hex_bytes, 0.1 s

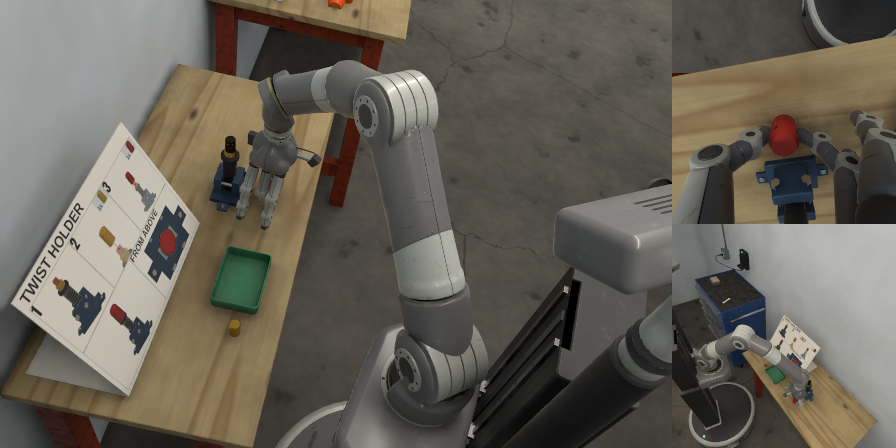R 14 1078 964, 0 100 0, -37 0 -93, 31, tips 0 -28 175, 30 94 176, 0 26 178, -30 96 176. Base. Camera 1917, 12 77 63, 99 -15 0

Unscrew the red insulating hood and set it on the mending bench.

80080080C800800800E548007B682B80080080080086283B800800800800800800
